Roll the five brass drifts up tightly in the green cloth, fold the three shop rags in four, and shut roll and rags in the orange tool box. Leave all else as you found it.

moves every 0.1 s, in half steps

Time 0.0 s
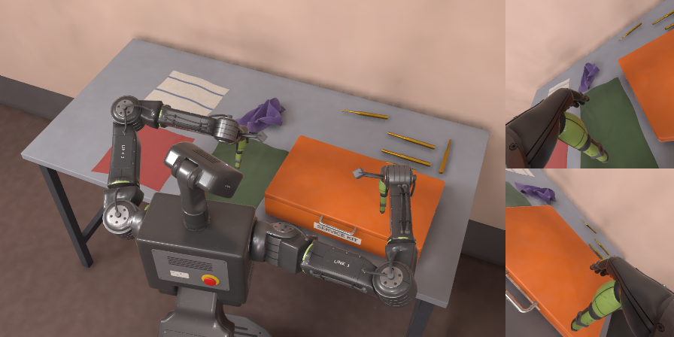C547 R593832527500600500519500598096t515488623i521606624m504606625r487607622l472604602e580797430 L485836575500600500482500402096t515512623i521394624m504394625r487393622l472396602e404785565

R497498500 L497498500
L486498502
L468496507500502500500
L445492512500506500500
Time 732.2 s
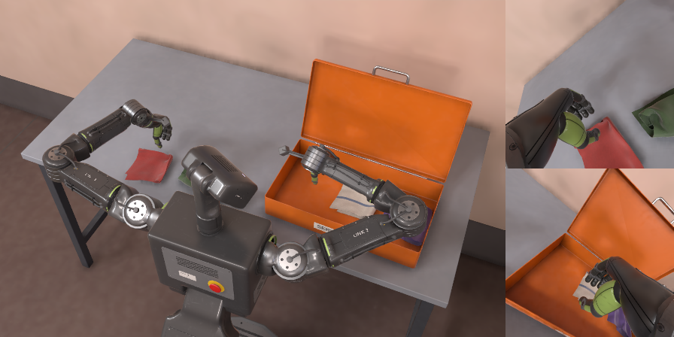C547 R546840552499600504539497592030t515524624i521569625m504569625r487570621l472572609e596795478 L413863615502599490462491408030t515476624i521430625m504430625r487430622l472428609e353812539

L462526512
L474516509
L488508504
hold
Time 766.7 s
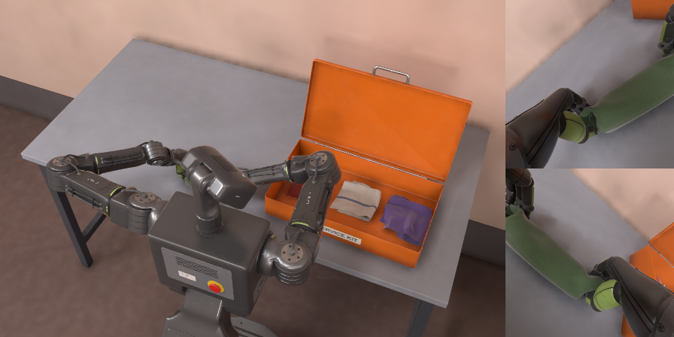C547 R482887572496600501528500596000t519542621i521562624m507551626r488555622l472588610e547811533 L433886595507600498453501412005t516465625i521441626m504450625r488451621l472410609e353822539

Rt502527486m500487494 Lt505458478i499522490m501510493l500502501
Rr500498500 Lt504464481m501509495l500503501
Rt500528485l500499500
Ri499486495m499486493 Li495520491l500501500
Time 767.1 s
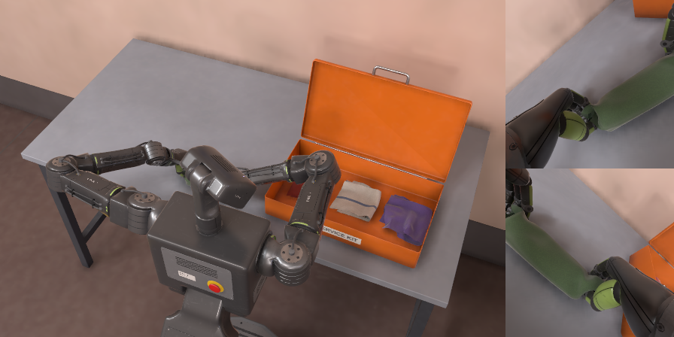C547 R482886572496600501528500596000t519542622i521561624m506551626r488553622l472587610e547811533 L432886596507600498454501411000t520459623i526442625m505453624r488450621l472413610e353822539

Lr500501500
Rt501528485r500499500l500499500 Li495521491m500507496l501500500
Rt501528485i500485495m503487494r500498500 Lt501468482l500501500
hold
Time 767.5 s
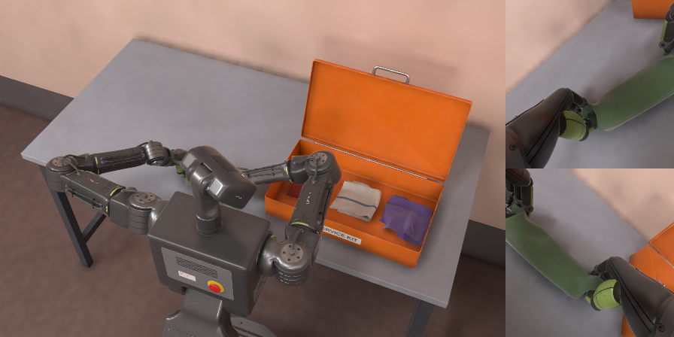C547 R482886572496600502528500596000t519543622i520561624m503549626r488552622l472586610e547811533 L433886595507600498453501412000t519458623i522441626m503453623r488451621l473414610e353822539

Ri500484494l500499500 Li498523490r500501500
Rt501528484 Ll500501500
hold
hold
Rl500499500
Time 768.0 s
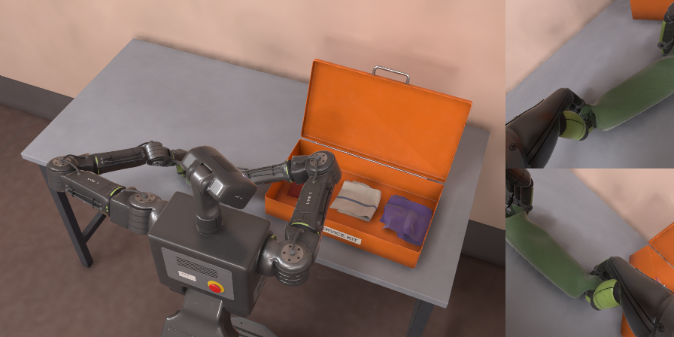C547 R482886572496600502528500596000t520543622i520561624m505549626r488551622l472583610e547811533 L433886595507600498453501412000t518456622i517440626m503453623r488452621l472415610e353822539

hold
hold
hold
hold
R497502500
hold
Ri500484494
hold
Rt500529484r500499500
L503500500
hold
hold
Ri499483494
hold
hold
Ri500483493
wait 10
R497498500 L503498500
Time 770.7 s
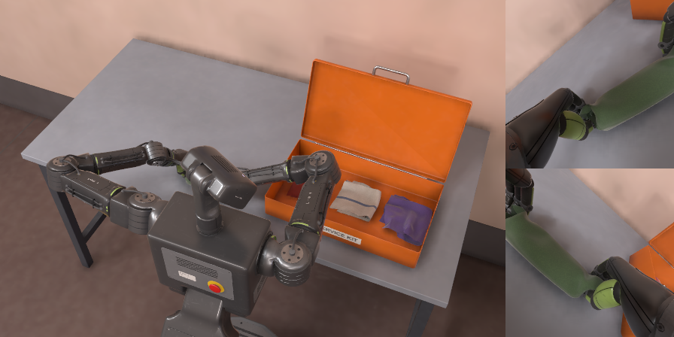C547 R482886572496600502528500596000t520543622i520561624m505549626r488550622l472583610e547811533 L433886595507600498453501412000t518456622i517440626m503453623r488452621l472415610e353822539

R497496500 L503494500
R499492502m501486492 L503490500
R498486499 L504484498
R498482499 L504480498
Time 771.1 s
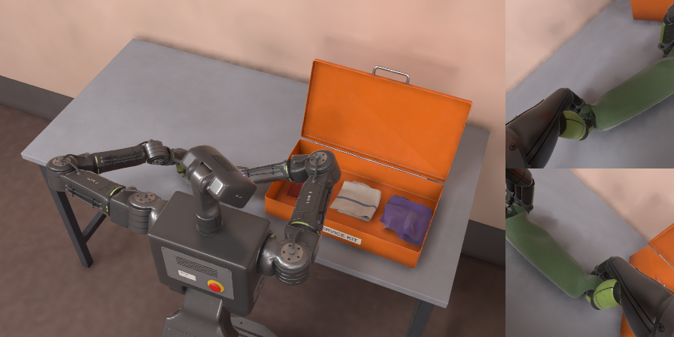C547 R481886572496600501528500596000t520544622i519561624m503549626r488550622l472583610e547811533 L433885595507600497453501412000t518456622i517440626m503453623r488452621l472415610e353822539

R498478499r500499500 L502478497m502507496
R498476499t501529484 L502478497
R498476499 L504480498
R500476500 L504480498m501508496
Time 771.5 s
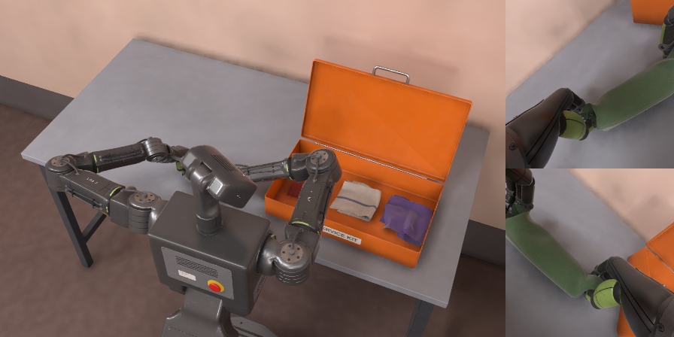C547 R481883572496600501528500596000t520544622i519562624m503548626r488549622l472583610e547809532 L433882595507600497453501412000t519456622i517440626m504453624r488452621l472415610e353821538

R499476502i501482493 L504480498
R499478502 L504482498
R498480499 L504484498i503524490
R498482499t500528483 L504486498
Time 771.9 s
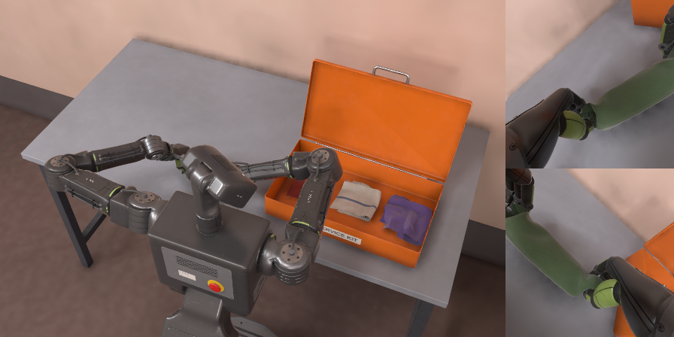C547 R482880572496600501529500596000t520545622i521562625m503547626r488549622l472583610e548808532 L433879596506600497453501412000t520455622i520440626m504455623r488452621l472415610e352821538

R497484500m502489493 L505488496t501470483
L506490495i498526489r500501500
hold
Lt500471483
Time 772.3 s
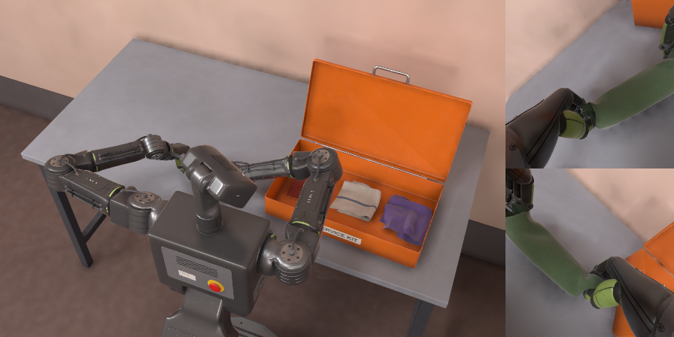C547 R482880572496600501528500596000t521545622i521562625m505548626r488549622l472583610e548807532 L433879596506600497453501412000t519453622i518439627m504458621r488453621l472415610e352820538

hold
hold
Lm501504498
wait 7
R497486500 L505492496
R497482500 L505490496
R497478500 L505486496
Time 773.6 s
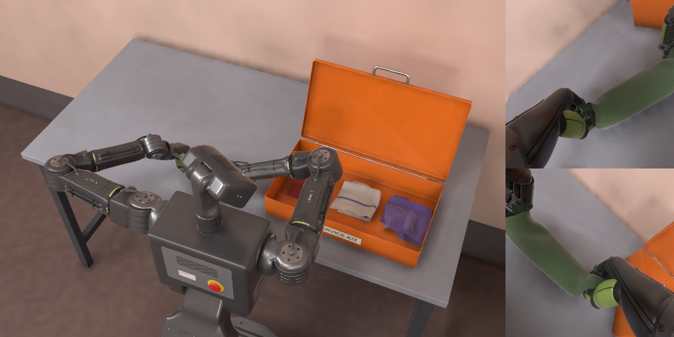C547 R482879572496600501528500596000t521545622i521562625m505548626r488549622l472583610e548807532 L433878596507600497453501412000t519453622i518439627m504458621r488453621l472415610e352820538

R497478500 L505482496
R497476500 L505480496
R497476500 L505482496
R497478500 L505482496
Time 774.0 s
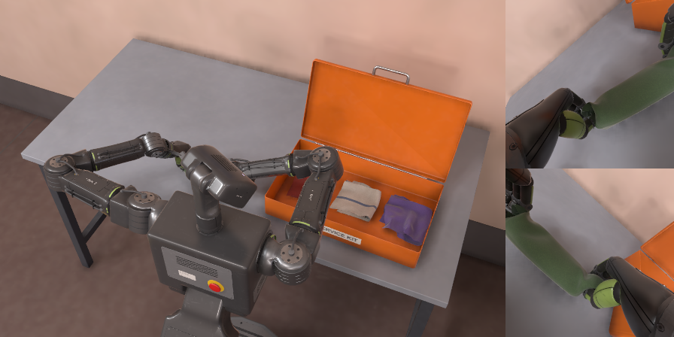C547 R482877572496600501529500596000t521545622i521562625m505548626r488549622l472583610e548806532 L433876595507600497453501412000t519453622i518439627m504458621r488453621l472415610e352820538

R496480499 L505484496
R496482499 L505486496
R497484500
R497486500 L505492496
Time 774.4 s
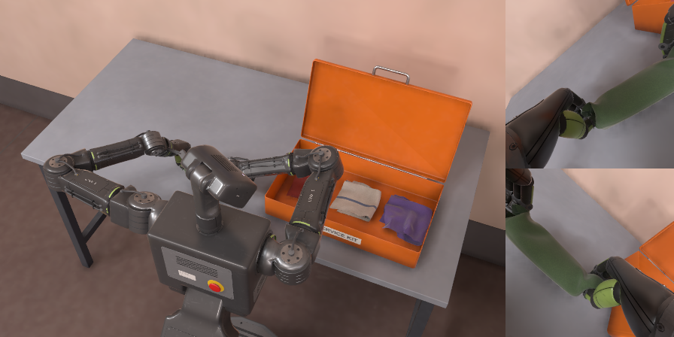C547 R482875572496600501529500596000t521545622i521562625m505548626r488549622l472583610e548805531 L433874595507600497453501412000t519453622i518439627m504458621r488453621l472415610e352820538

hold
hold
hold
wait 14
R497480500e496486499 L505484496
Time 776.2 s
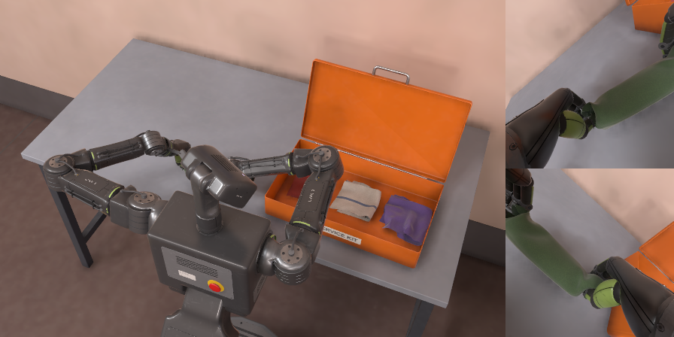C547 R482875572496600501529500596000t521545622i521562625m505548626r488549622l472583610e548805531 L433874595507600497453501412000t519453622i518439627m504458621r488453621l472415610e352820538

R497468500e497480498 L507472497
R498456499e502472494 L507460497
R500450500 L508454496
R500448500 L508452496
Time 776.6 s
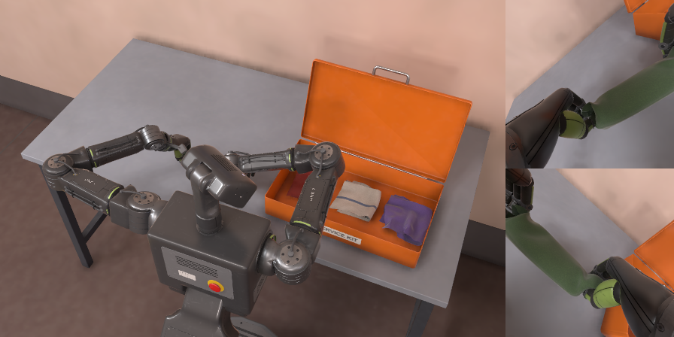C547 R482869572496600501528500596000t521545622i521562625m505548626r488549622l472583610e549800530 L433868596507600497453501412000t519453622i518439627m504458621r488453621l472415610e352819538

R500452500 L510454497
R502456501 L511460495
R504460501 L513464495
R511462498502498501500 L520466492
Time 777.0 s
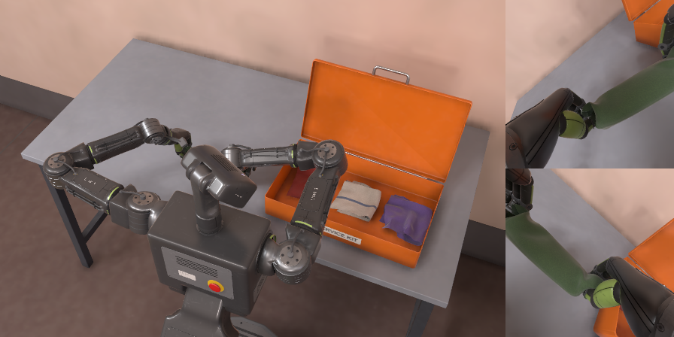C547 R483861572496600501528500596000t521545622i521562625m505548626r488549622l472583610e551797529 L435860595507600497453501412000t519453622i517439627m504458621r488453621l472415610e353818539

R519462494 L527468490e511494522
R527464490 L536468486e515494528
R532466489 L541470483e520496531
R535470488 L544476479500498500500e523498533
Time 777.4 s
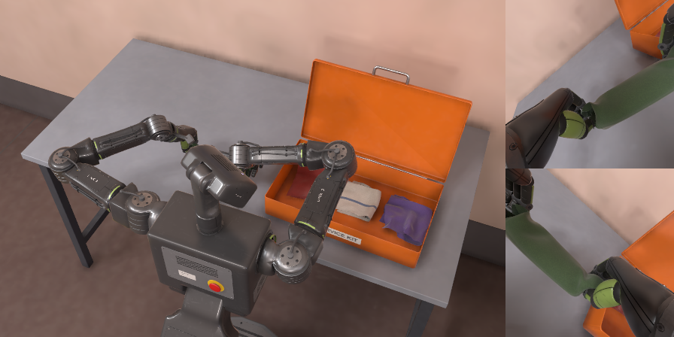C547 R490856570496600501528500596000t521545622i521562625m505548626r488549622l472583610e557794525 L441855593507600497453501412000t519453622i517439627m504458621r488453621l472415610e356817543

R536474486502498501500 L545480481
R534480487 L544484482
R531484487 L541488483
R531486487 L540490482
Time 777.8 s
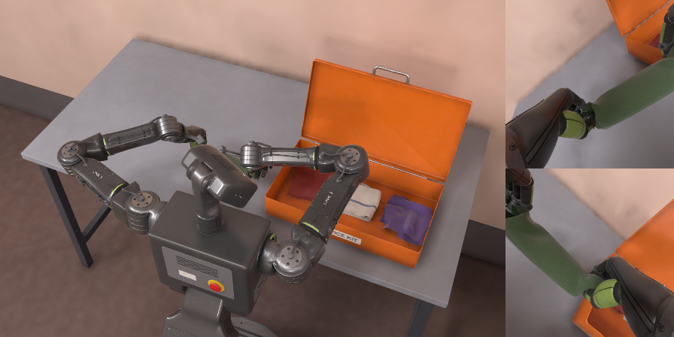C547 R498854567496600501528501596000t521545622i521562625m505548626r488549622l472583610e564793520 L449853590506600497454500411000t519453622i517439627m504458621r488453621l472415610e361817550

R531486487502498501500 L540490482t502471483
R531486487e530492475 L543490481
R531488487e527492475 L543492481
R531488487 L543492481
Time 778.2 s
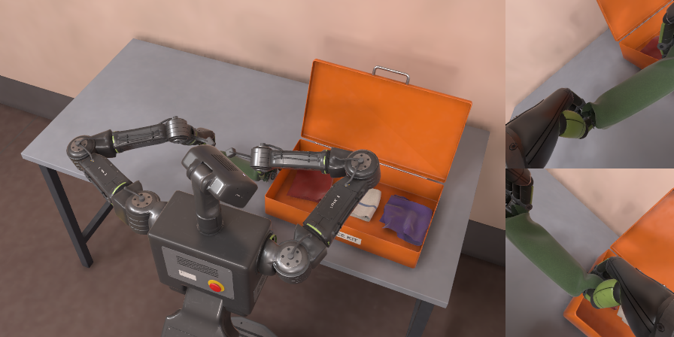C547 R505854564496600500527501596000t521545622i521562625m505548626r488549622l472583610e571793515 L457853587506600497454501411000t519453622i517439627m504458622r488453621l472415610e366818556

R534488487 L543492481
R534488487 L543492481
R534488487502498501500 L543492481
R534488487 L543492481
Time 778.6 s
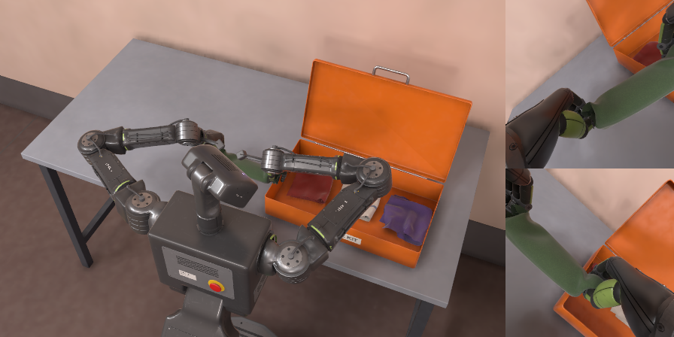C547 R513853562496600500527501596000t521545622i521562625m505548626r488549622l472583610e578794509 L465852584506600497454501411000t519453622i517439627m504458622r488453621l472415610e373818562

R532488486 L543494481
R532488486 L543494481e544492528
R534488487 L543492481e545490527
R534488487 L543492481501498498500e546494525
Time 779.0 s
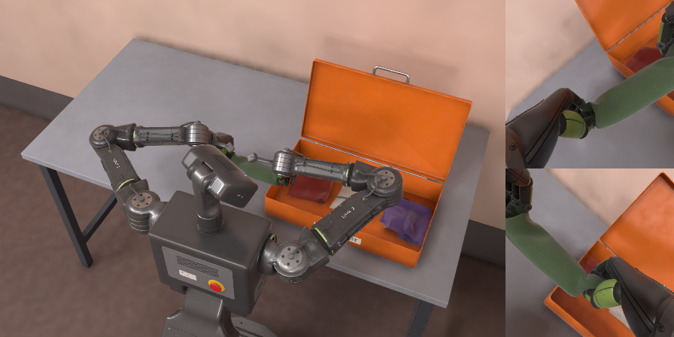C547 R521853559496600500527501596000t521545622i521562625m505548626r488549622l472583610e585795502 L473852581506600497454501411000t519453622i517439627m504458622r488453621l472415610e381817567

R534488487 L543494481
R534490487 L543494481
R534490487 L543492481
R532490486502498501500e522500459 L543494481
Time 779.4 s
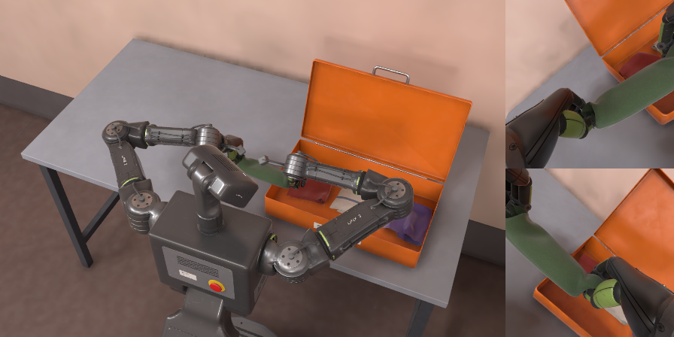C547 R530853556496600500527501596000t521545622i521562625m505548626r488549622l472583610e590797494 L481852578507600498455501411000t519453622i517439627m504458622r488453621l472415610e391817571

R532490486 L543494481
R531488487 L541494483
R531488487 L541492483
R531490487502498501500 L541494483500500500500
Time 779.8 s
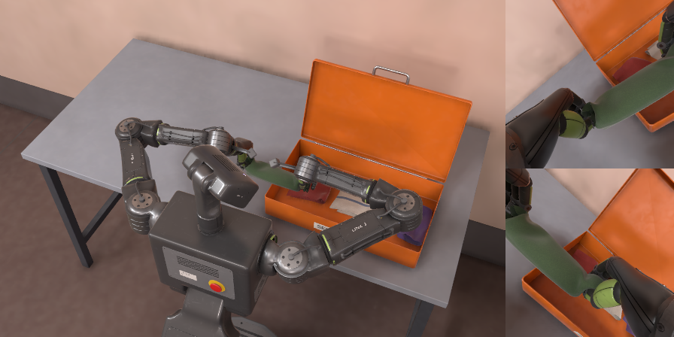C547 R538853553495600500527501596000t521545622i521562625m505548626r488549622l472583610e595798485 L489852575506600497455500411000t519453622i517439627m504458622r488453621l472415610e400817574

R532490486 L543494481498500499500
R534490487 L543494481498500499500e550486508
R532490489500498500500 L541492480e551488507
R534490487 L543492481500500500500e554494506
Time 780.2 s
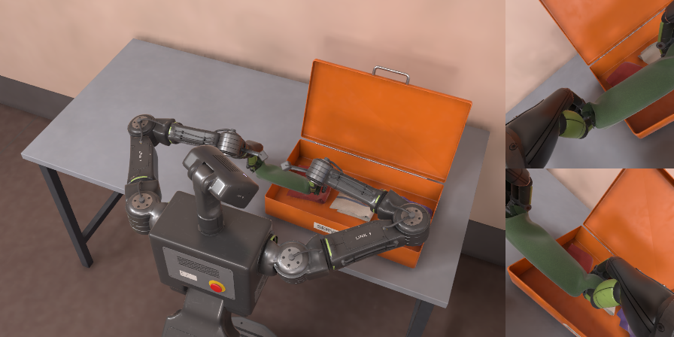C547 R546853550495600499526502596000t521545622i521562625m505548626r488549622l472583610e598801476 L497852572506600496455499411000t519453622i517439627m504458622r488453621l472415610e410815576

R534490487500498503500 L543494481e553496505
R534490487 L543494481498500499500
R532490489502498501500 L541494483
R531490487500498500500 L540496482
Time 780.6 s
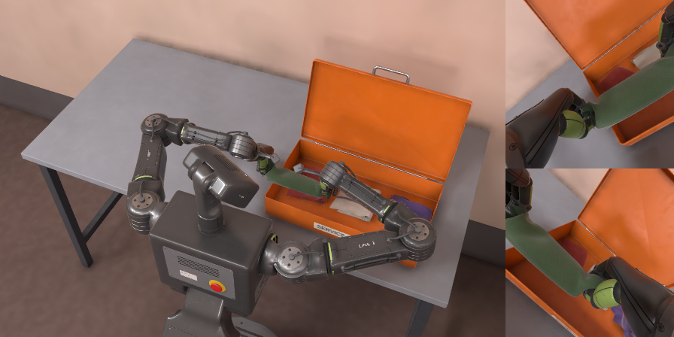C547 R554854546494600498526503597000t521545622i521562625m505548626r488549622l472583610e600804466 L506852569505600495455498411000t519453622i517439627m504458622r488453621l472415610e420815577

R531490487 L540496482498500499500
R531490487 L540494482
R531490487500498500500 L540494482
R530490489499498502500 L540496482500500500500
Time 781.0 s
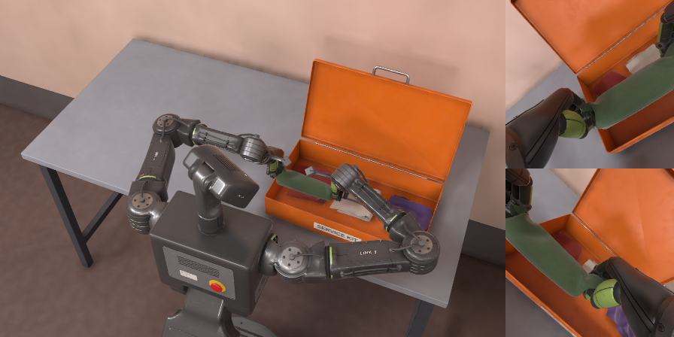C547 R562854543494600497525504597000t521545622i521562625m505548626r488549622l472583610e601806458 L514853565505600494455497411000t519453622i517439627m504458622r488453621l472415610e429815577

R530490489 L539496483
R527492490 L536496484498498499500
R525492488 L534494483
R524490490502498501500 L533496484498500499500
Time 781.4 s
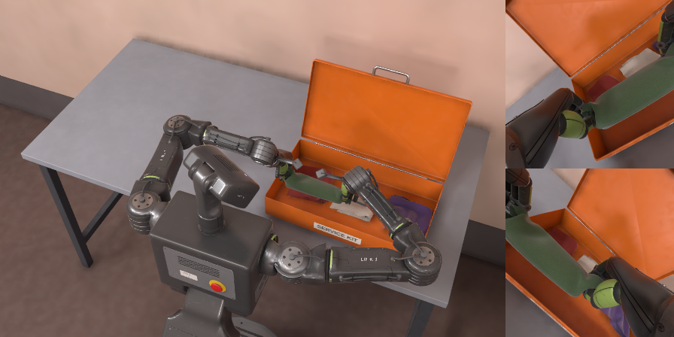C547 R570854541494600496525505597000t521545622i521562625m505548626r488549622l472583610e601809451 L521853562504600493456496410000t519453622i517439627m504458622r488453621l472415610e437815576

R524492490499498502500 L533496484498500499500e536490491
R523496492495498504500 L532500486494500501500
R521502491492500504500 L531504487492500501500
R520510492489500505500 L530514489488500504500
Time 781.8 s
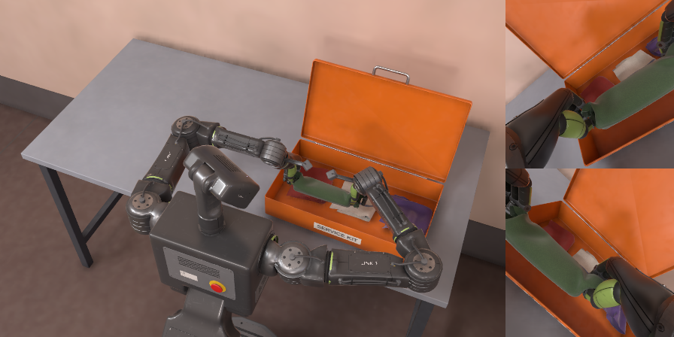C547 R576856538491599491525511596000t521545622i521562625m505548626r488549622l472583610e601810448 L527855560502599489456491411000t519453622i517439627m504458622r488453621l472415610e444814574

R519516494488498506500 L528520488488500504500
R515518496491498506500 L525522488488500504500
R511516495492500504500 L521520491490500503500
R505510496495500504500 L515514493493500503500
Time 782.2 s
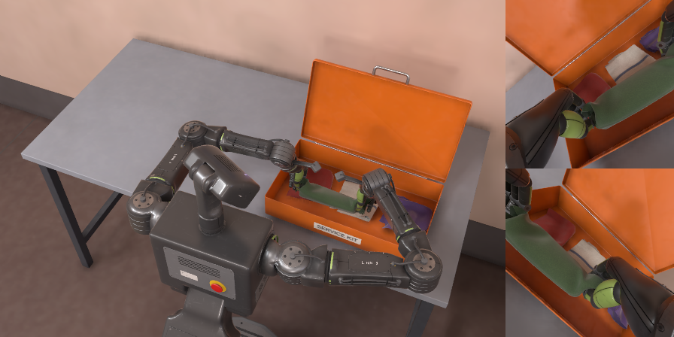C547 R580862536488598483525520595000t521545622i521562625m505548626r488549622l472583610e601812448 L532861558498598481457482412000t519453622i517439627m504458622r488453621l472415610e449818572

R500504500498498503500 L510508492494500501500
R496498502499498502500 L506502495
hold
R493490503
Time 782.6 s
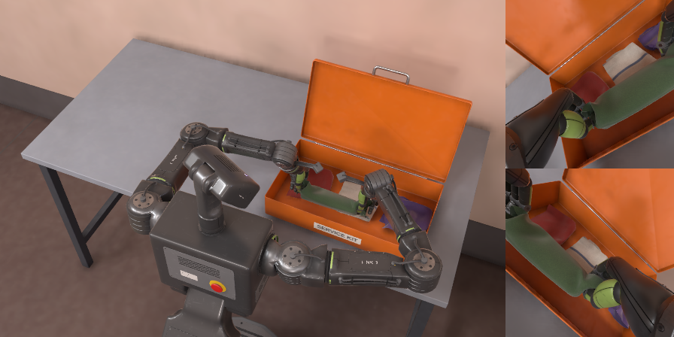C547 R581863536487597481524522595000t521545622i521562625m505548626r488549622l472583610e601812448 L532862558498598479457480412000t519453622i517439627m504458622r488453621l472415610e450819572

hold
hold
hold
hold
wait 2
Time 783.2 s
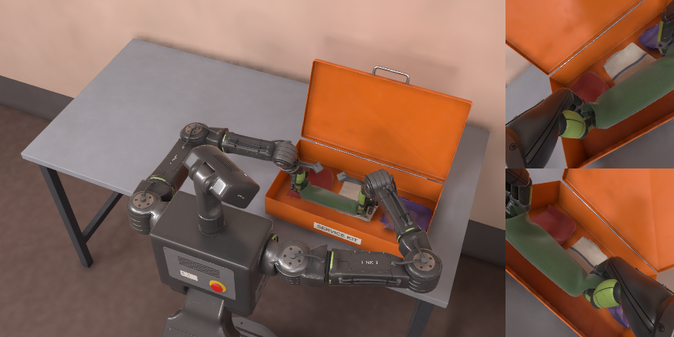C547 R581863536487597481524521595000t521545622i521562625m505548626r488549622l472583610e601812448 L532862558498598479457480412000t519453622i517439627m504458622r488453621l472415610e450819572

hold
hold
hold
hold
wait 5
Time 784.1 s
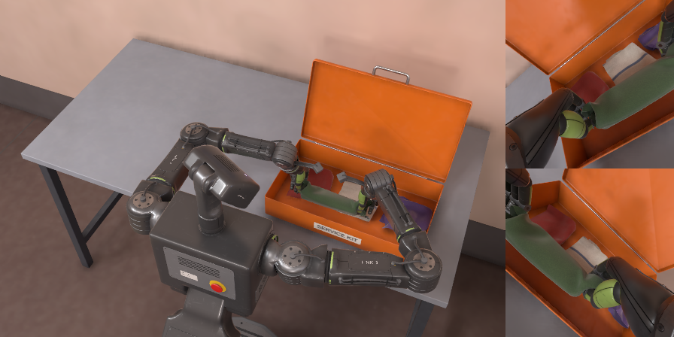C547 R581863536487597481524522595000t521545622i521562625m505548626r488549622l472583610e601812448 L532862558498598479457480412000t519453622i517439627m504458622r488453621l472415610e450819572

hold
hold
hold
hold
